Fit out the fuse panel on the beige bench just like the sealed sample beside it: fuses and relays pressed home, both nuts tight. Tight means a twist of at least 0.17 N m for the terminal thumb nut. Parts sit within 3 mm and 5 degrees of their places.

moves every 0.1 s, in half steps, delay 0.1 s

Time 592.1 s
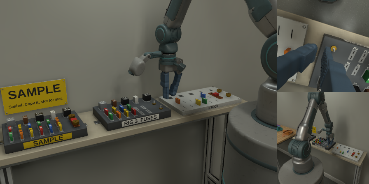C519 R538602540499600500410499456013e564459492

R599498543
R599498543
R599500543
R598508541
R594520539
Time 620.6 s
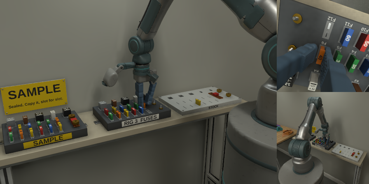C519 R505610538500600500410500456013e546472493

R510432500
R530474503
R562498513
R588500521
R604496522
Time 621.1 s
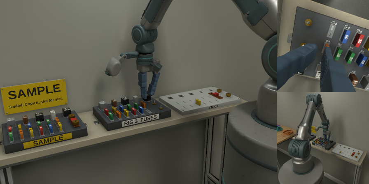C519 R512602540500600500410500456013e554465492

R606496521
R606498521
R605498524
R607498523
R604500522
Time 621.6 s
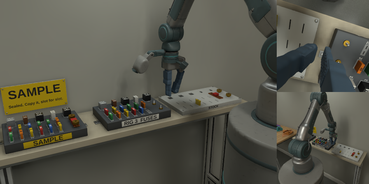C519 R541602547499600500410499456013e568461496

R603510521
R598520521
R579530516
R554530509
R527520502
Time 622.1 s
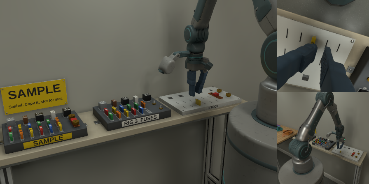C519 R562607552499600500410499456013e579463503

R510506500
hold
hold
hold
hold
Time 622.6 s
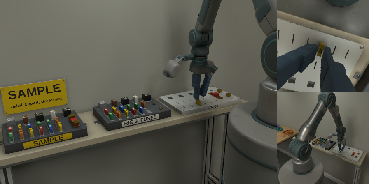C519 R564609553500600500410500456013e579464503

R498498497
hold
R498498497
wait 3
R500502497
R499508496
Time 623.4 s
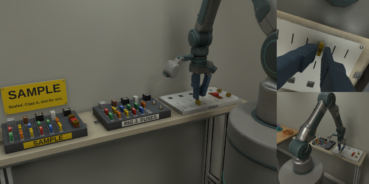C519 R564609553500600500410500456013e579464503

R500526497
R502538499
R504532499
R504514499
R503502498
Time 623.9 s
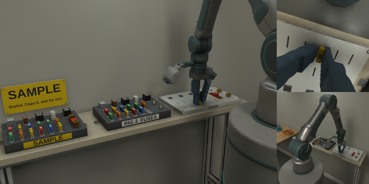C519 R564616553500600500410500456013e578468507

hold
hold
R500498497500500500487
hold
hold
hold
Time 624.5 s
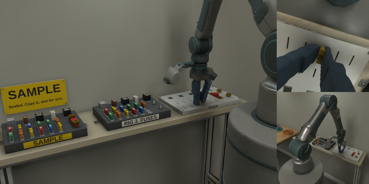C519 R565616553500600500410500456008e578468508

hold
hold
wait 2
R499452498
R494412495
R470408483
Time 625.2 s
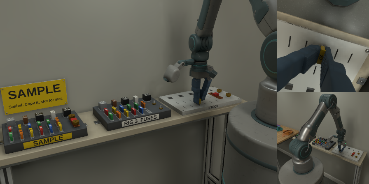C519 R564608553500600500410500456007e579463503

R440442470
R413474463
R401490457
R397498452
R396498451
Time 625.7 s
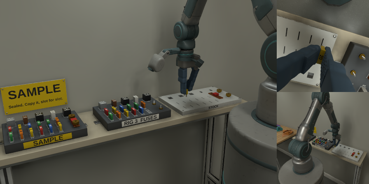C519 R544600544501600500410501456007e569458493

R396498451
R397498452
R398498454
R401500454
R417512462
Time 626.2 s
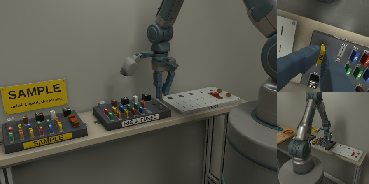C519 R515601530501600500410501456007e555460487

R438526471
R468534484
R490532493
R502518499
R503506500
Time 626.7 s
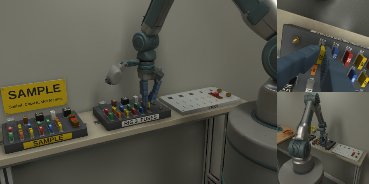C519 R509608527500600500410500456007e548466487

hold
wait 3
R504498499
hold
hold
hold
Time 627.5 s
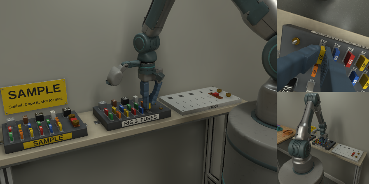C519 R510608528500600500410500456007e548466487

R501498502
R501502502
R500508500
R502514499
R502510499
hold
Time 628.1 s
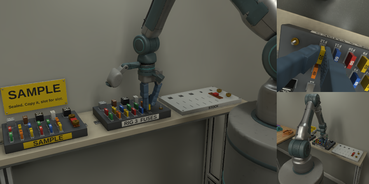C519 R510610528500600500410500456007e547467488

hold
hold
R502516499
R502526499
R502524499
hold
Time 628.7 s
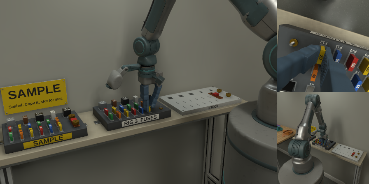C519 R510612528500600500410500456007e546469489

hold
R502504499
R502498499499500498510
R502496499500500500506
hold
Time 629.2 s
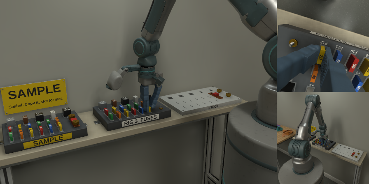C519 R509612528500600500410500456017e547468489

R503496498
hold
hold
hold
R500458497
R500426497
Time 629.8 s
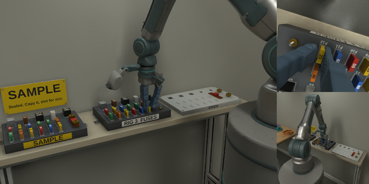C519 R509610528500600500410500456013e548467488

R507434502
R520474510
R546498528
R572500543498500501500
R591498552
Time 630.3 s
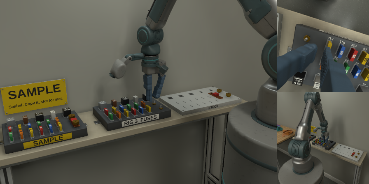C519 R517602533500600500410500456013e555462488

R595496554498500501516
R593496555
R591498555
R591498555500500500500
R591498555
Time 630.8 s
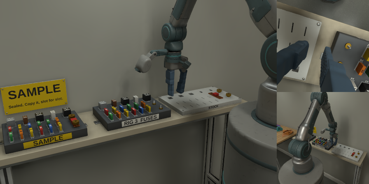C519 R540602548498600499410498456029e568461497

R593498555500502500500
R593498555
R592498553500500500500
R591498555
R591498552500500500500
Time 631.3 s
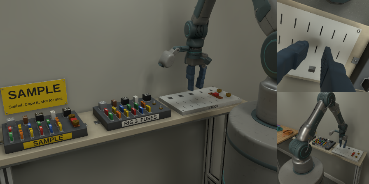C519 R563602562497600498410496456029e581464504

R591500555
R589518553501500502500
R585536551
R570544540
R549536529
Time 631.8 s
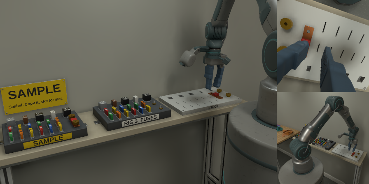C519 R586609577495600497410495456029e593472514

R524520512
hold
hold
R498498497500500500500
R499498498
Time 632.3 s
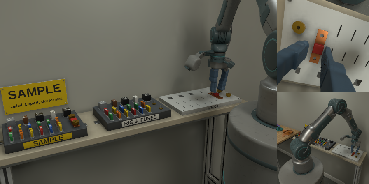C519 R588611578496600498410495456029e595475516

hold
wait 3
R496496495
hold
hold
hold
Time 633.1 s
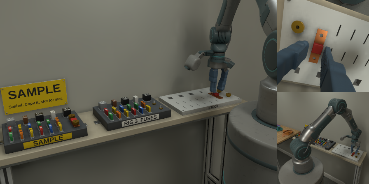C519 R588611578496600498410495456029e595475516

R498502494500502500500
R497510492500504500500
R498520494
R502526499
R506520501
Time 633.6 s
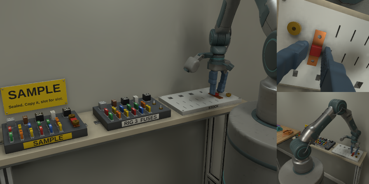C519 R588615577496600497410495458029e594477518

R506510501
hold
hold
R500498497500500500471
hold
hold
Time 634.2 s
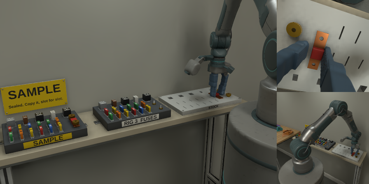C519 R588616578495600497410495458028e595478518

hold
hold
hold
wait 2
R494454495
R482414489
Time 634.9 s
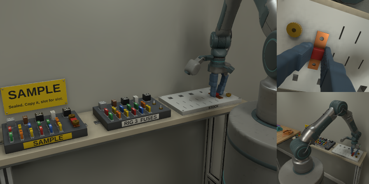C519 R588615577495600497410495458021e595477517

R451410471
R420446453
R398478444
R393492443500498500500
R393498440
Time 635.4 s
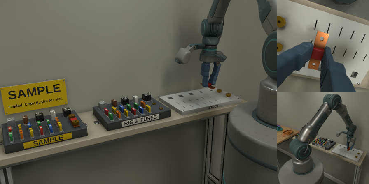C519 R571602568496600498410496458021e584465507

R393496440
R392496439
R393496440
R393498440
R393498440
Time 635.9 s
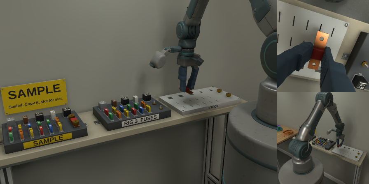C519 R545602554496600498410496457021e570463499

R393504440
R398510444
R417520452
R439526465
R470518483
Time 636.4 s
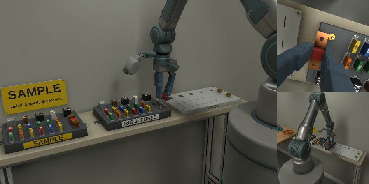C519 R520605540497600498410496457021e556465494

R491506494
hold
hold
R502498499
hold
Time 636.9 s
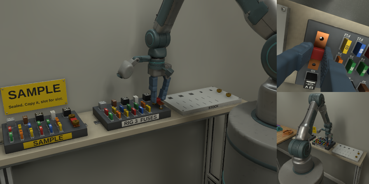C519 R518607539496600498410495457021e555466494

hold
R503498500
hold
hold
R502498499
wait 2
R502498496
R502500496
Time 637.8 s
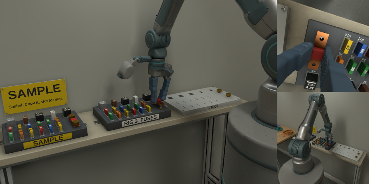C519 R518607539496600498410495457021e555466494

R502506496
R502512499
hold
hold
hold
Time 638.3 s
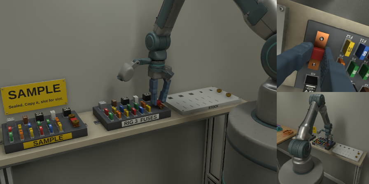C519 R518609539496600498410495457021e555467495

hold
hold
R500506497
R500514497500498500510
R502512499500498500509
hold
